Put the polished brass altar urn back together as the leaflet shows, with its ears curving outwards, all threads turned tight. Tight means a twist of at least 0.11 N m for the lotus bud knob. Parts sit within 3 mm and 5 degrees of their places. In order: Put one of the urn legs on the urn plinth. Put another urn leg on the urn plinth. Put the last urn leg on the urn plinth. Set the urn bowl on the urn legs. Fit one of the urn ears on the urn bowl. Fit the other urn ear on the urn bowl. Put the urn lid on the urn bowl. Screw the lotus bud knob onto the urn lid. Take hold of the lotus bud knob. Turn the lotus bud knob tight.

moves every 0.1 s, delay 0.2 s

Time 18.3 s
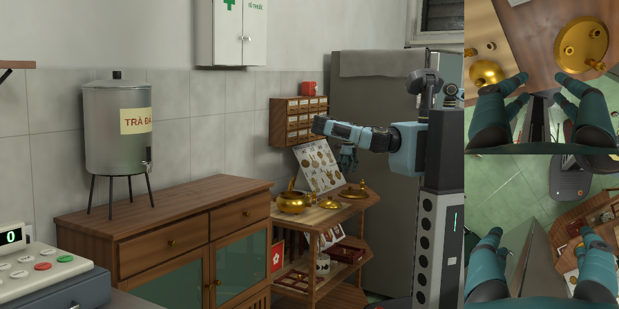C510 R773578872500600500407500464112t519434631i519566631m481566631r481434631e836561850 L647629885500600501579500562038t519527631i519473631m481473631r481527631e602565823

L442508458499499500500
L442510458
L442512458
L443515460499500500500
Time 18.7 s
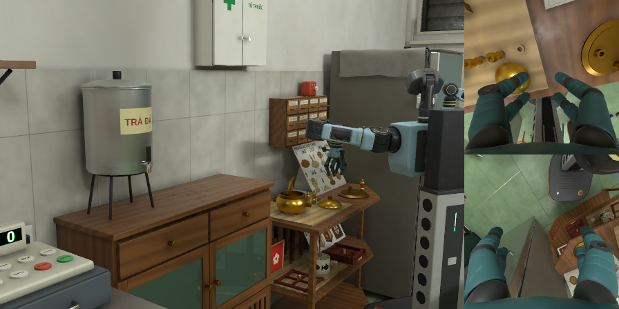C510 R773578872500600500407500464112t519434631i519566631m481566631r481434631e836561850 L629631872500600501578499562038t519527631i519473631m481473631r481527631e594569804

L449520463
L457524469
L470526478
L482525486
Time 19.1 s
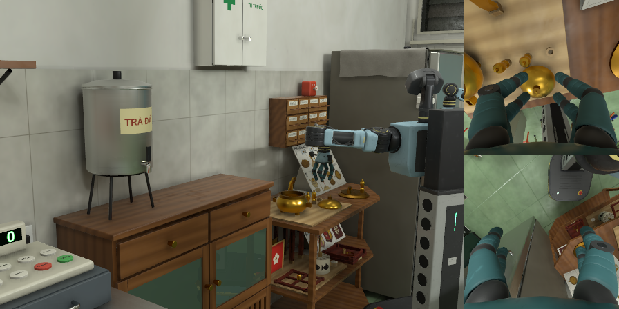C510 R772578872500600500407500464112t519434631i519566631m481566631r481434631e836561850 L612637861501600501578499562038t519527631i519473631m481473631r481527631e592574787

L491518493
hold
hold
hold
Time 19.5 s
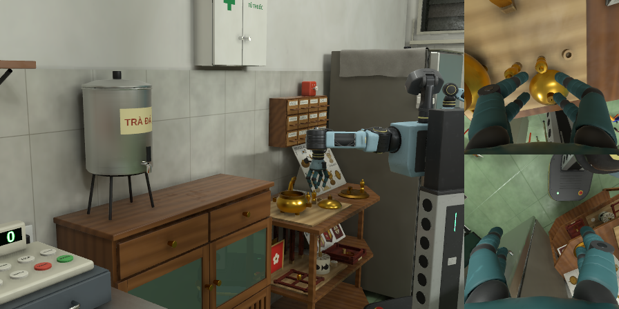C510 R772578872500600500407500464112t519434631i519566631m481566631r481434631e836561850 L608644858500600500578500562038t519527631i519473631m481473631r481527631e593576784

hold
hold
hold
L501500499
L502500500
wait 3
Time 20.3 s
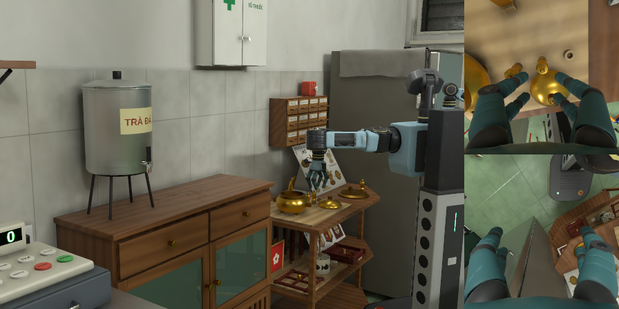C510 R773578872500600500407500464112t519434631i519566631m481566631r481434631e836561850 L608644858500600500578500562038t519527631i519473631m481473631r481527631e593576784

hold
L500510499
L500520500t500494500i500506500m500506500r500495500e501501505
L500528500t500488500i500512500m500512500r500489500e501502507
L500528500i500512500r500489500e501502507
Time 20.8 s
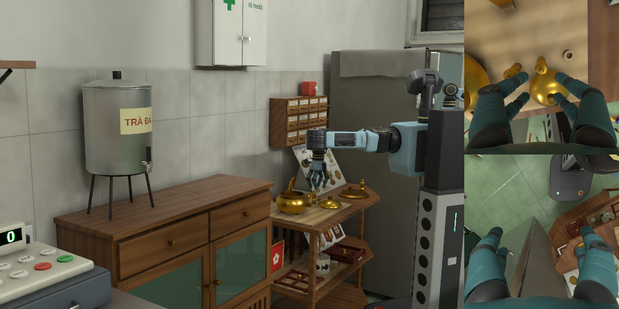C510 R773578872500600500407500464112t519434631i519566631m481566631r481434631e836561850 L608645858500600500578500562038t519527631i519473631m481473631r481527631e593576785

L500520499t500497499i500505499m500504499r500495499e501502505
Lt500491497i500515494m500514495r500485495e500500502
Lt500493498i500513496m500510497r500490497
L500502499t500492498i500514496m500510497r500491497
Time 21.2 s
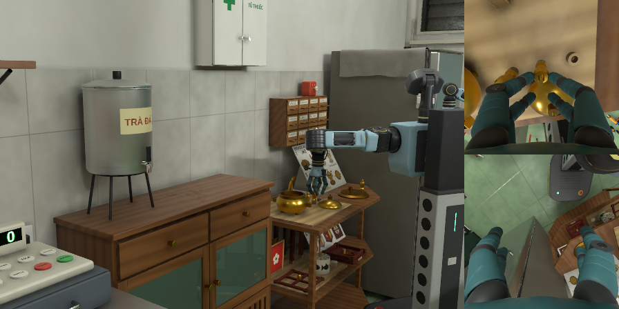C510 R773578872500600500407500464112t519434631i519566631m481566631r481434631e836561850 L608653858500600500578500562021t519518631i519481631m481483630r481517630e592576787

Lt500491497i500514495m500505498r500496498
Lt500490497i500516494m500504498r500496498
Li500517493m500504498r500495498
Lt500489496i500518493m500505498r500495498
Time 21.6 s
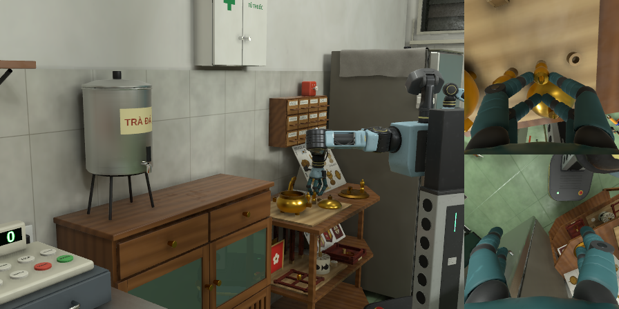C510 R773579872500600500407500464112t519434631i519566631m481566631r481434631e836561850 L608654858500600500578500562019t519517630i519482631m481494627r481507627e592576787

L500499499t500488495i500520492m500506497r500494497
L500488499i500521492m500507497r500493497
L501475500t500487495i500522491m500508496r500492496
L505459504t500486495i500523490m500509495r500491496
L511451510t500485494i500524489m500510495r500490495
L521452522t500484494i500526488m500511494r500489494
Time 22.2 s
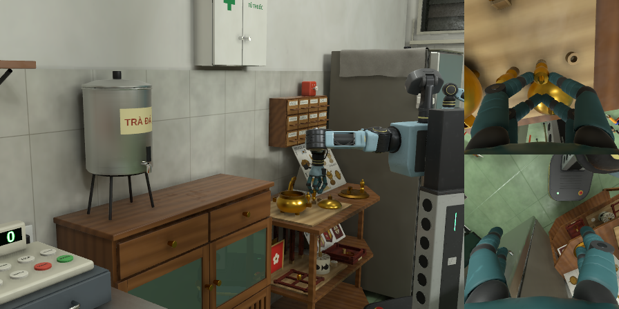C510 R772578872500600500407500464112t519434631i519566631m481566631r481434631e836561850 L608648859500600500578500562019t519517630i519482631m481494627r481506627e593575786

L532460534i500527488m500512494r500488494
L540470543t500483493i500528487m500513493r500487493e505482554
L545479548t500482493i500529486m500514492r500486493e510482562
L548487550t500481492i500530485m500515491r500485492e515484564
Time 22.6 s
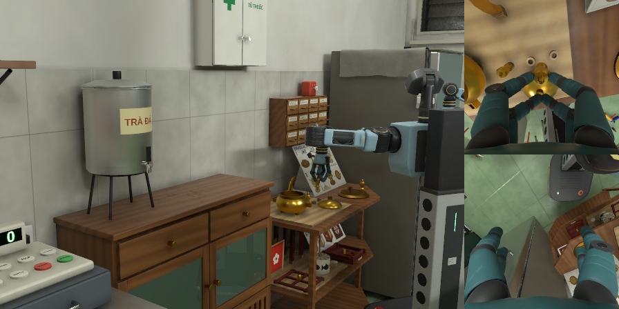C510 R772578872500600500407500464112t519434631i519566631m481566631r481434631e836560850 L616635867500600500578500562018t519517630i519482631m481495627r481506627e593571795

L549494550i500531484m500516491r500484491e519487562
L550499550t500480491i500532483m500517490r500483490
L549502550
L550505550
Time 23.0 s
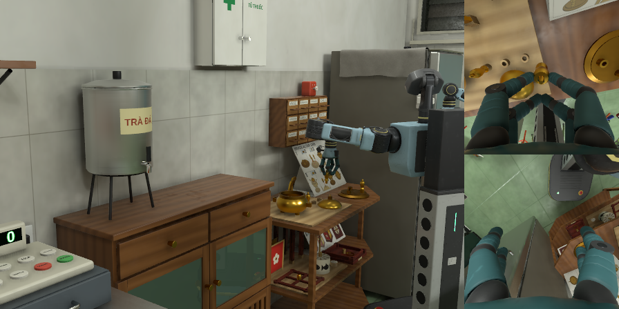C510 R773578872500600500407500464112t519434631i519566631m481566631r481434631e836560850 L631632883500600499578501562018t519517630i519482631m481495627r481505627e598566815

L549506550
L550507550
L549507550
L549509550
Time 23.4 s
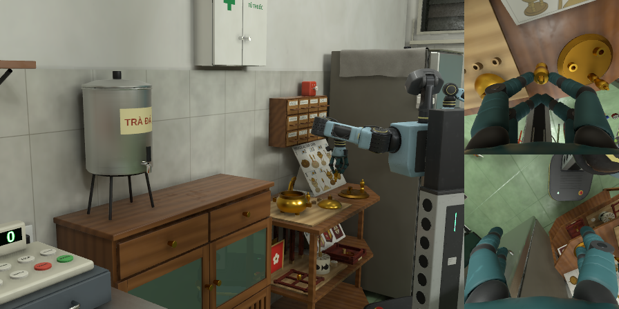C510 R773578873500600500407500464112t519434631i519566631m481566631r481434631e836560850 L647634899500600499578501562018t519516630i519482631m481495627r481505627e610567834

L548510549502500500500
L545514545
L539516539
L528519529
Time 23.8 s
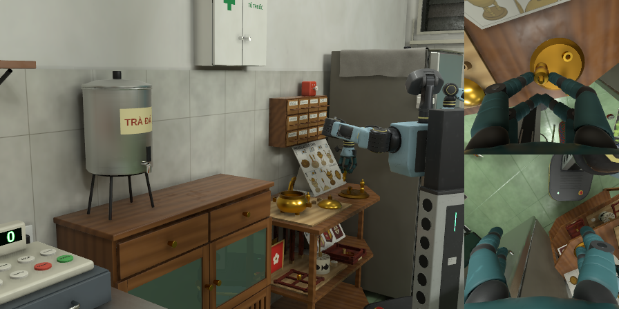C510 R773579873500600500407500464112t519434631i519566631m481566631r481434631e836560850 L662637915500600499578501562018t519516630i519482631m481495627r481505627e627571848

L518521518
L508516509
hold
hold
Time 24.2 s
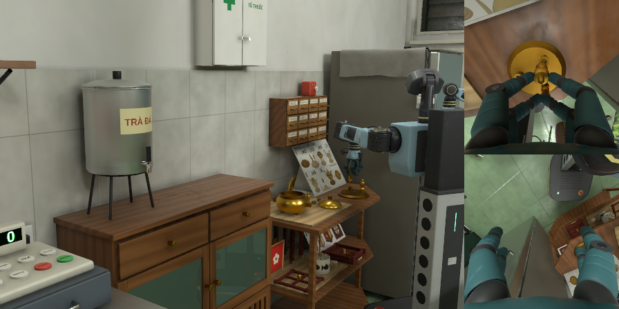C510 R773579873500600500407500464112t519434631i519566631m481566631r481434631e836560850 L670643923500600499578501562018t519516630i519482631m481495627r481505627e638576854

hold
L500500499
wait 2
L499501499
L499503499
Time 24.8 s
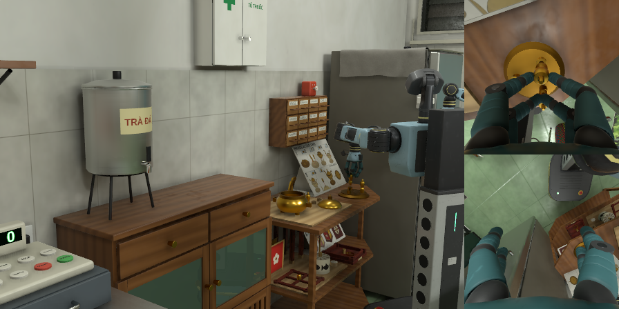C510 R773579873500600500407500464112t519434631i519566631m481566631r481434631e836560850 L670644923500600500578500562018t519516630i519482631m481495627r481505627e639576854

L499505499500500501500
L499506499
L499507499
L499507499
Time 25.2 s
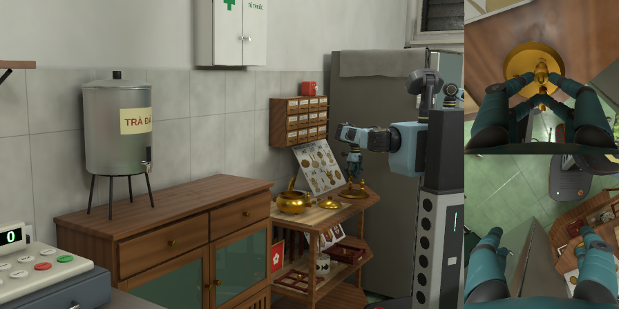C510 R773579873500600500407500464112t519434631i519566631m481566631r481434631e836560850 L670646923499600500578501562018t519516630i519482631m481495627r481505627e639577854

L499507499
L499507499
L500507499
L500507499
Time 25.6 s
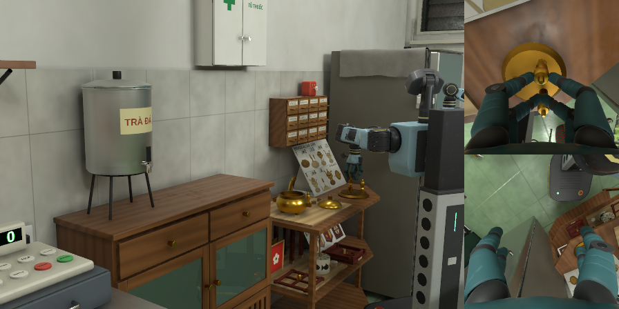C510 R773579873500600500407500464112t519434631i519566631m481566631r481434631e836560850 L670648924499600500578501562018t519516630i519482631m481495627r481505627e640578855

L500507499501500500500
L499506499
hold
hold
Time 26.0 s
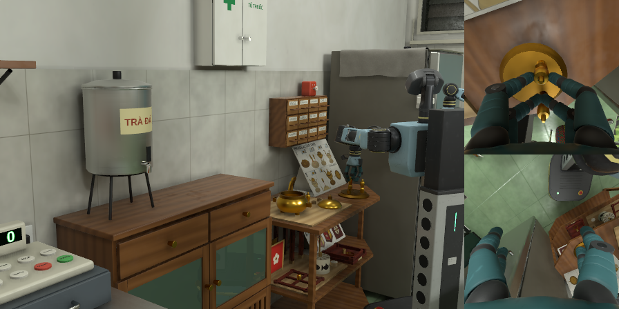C510 R773579873500600500407500464112t519434631i519566631m481566631r481434631e836560850 L670651924499600500578501562018t519516630i519482631m481495627r481505627e640580855

hold
hold
L499499499
hold
hold
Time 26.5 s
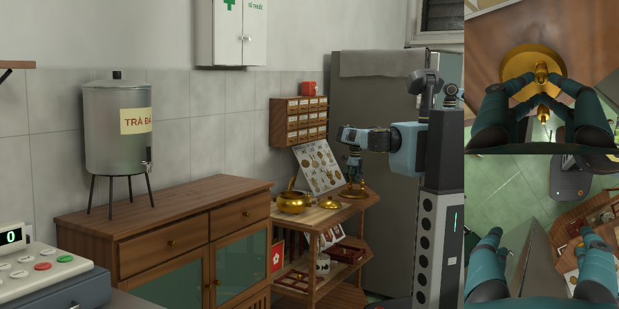C510 R773579872500600500407500464112t519434631i519566631m481566631r481434631e836560850 L670651924499600501578501562018t519516630i519482631m481495627r481505627e640580855

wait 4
Lm500516490r500484490
Lt500485494i500525488m500511493r500489493
Lt500495498i500509497m500502498r500498498
Lt500501500i500499500m500496500r500504500
Lt500503500i500497500m500494500r500506500
Lt500505500i500495500m500493501r500507501
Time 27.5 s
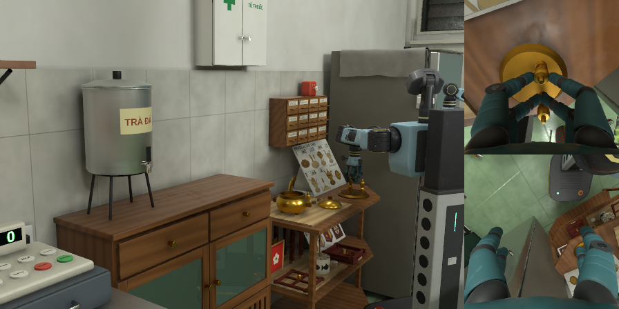C510 R773579872500600500407500464112t519434631i519566631m481566631r481434631e836560850 L670651924499600501578501562019t519517630i519482631m481494626r481506626e640580855

Lt500509500i500492500m500485503r500515503
Lt500507501i500494500m500486504r500514504
Lt500503501i500497500m500488503r500512503
Lm500493502r500507502
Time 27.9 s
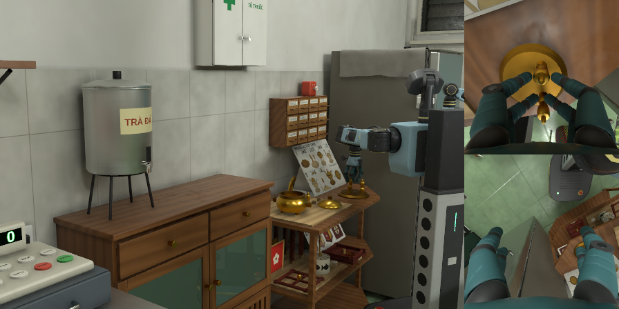C510 R773579873500600500407500464112t519434631i519566631m481566631r481434631e836560850 L670651924499600501578501562033t519525630i519475631m481483628r481517628e640580855

hold
L500497499
L500487498
L498475497500499500500t500501500i500499500m500499500r500501500
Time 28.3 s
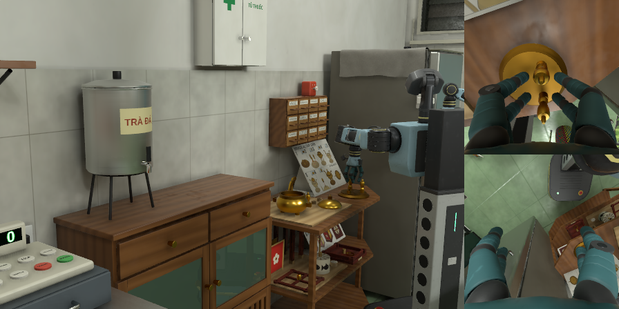C510 R773579872500600500407500464112t519434631i519566631m481566631r481434631e836560850 L670651924499600501578501562036t519526631i519474631m481474631r481526631e640580855

L490465489500493500500
L481460479500486500500m500499500
L471462469500479499500
L464468462500474499500
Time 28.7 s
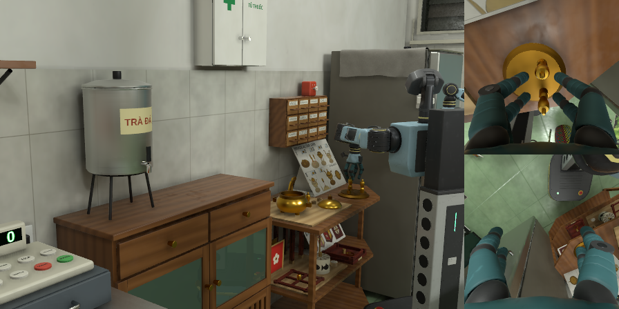C510 R773579873500600500407500464112t519434631i519566631m481566631r481434631e836561850 L669643922499600501576500565037t519527631i519473631m481474631r481526631e635574853

L459476457499472499500
L456482454499470499500
L454488451499470499500
L453492450499470500500
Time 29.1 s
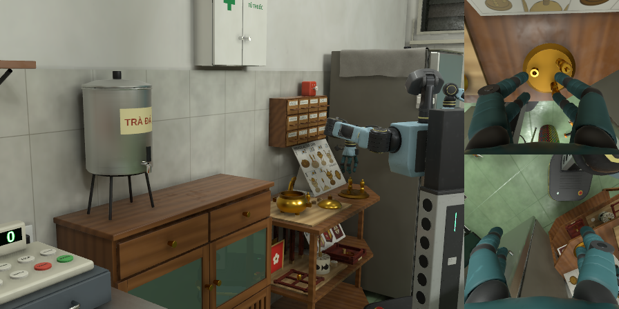C510 R773578872500600500407500464112t519434631i519566631m481566631r481434631e836561850 L658634911499600501556499583037t519527631i519473631m481473631r481527631e619568843

L451496448499470500500
L450499448498470500500
L450501447498470499500e467499444
L450503447499470499500
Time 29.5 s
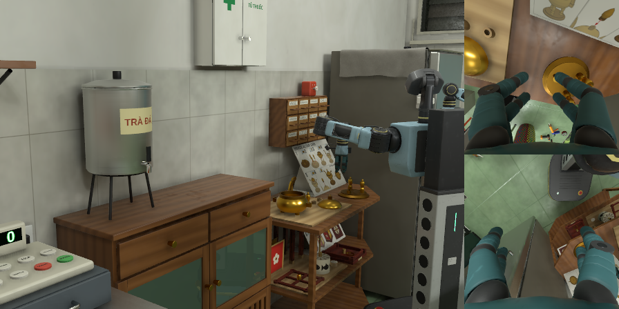C510 R773578872500600500407500464112t519434631i519566631m481566631r481434631e836561850 L643631896499600502527499596037t519527631i519473631m481473631r481527631e604566827

L450504447499470499500
L450505447499470500500
L451507448499470500500
L452508449499470500500
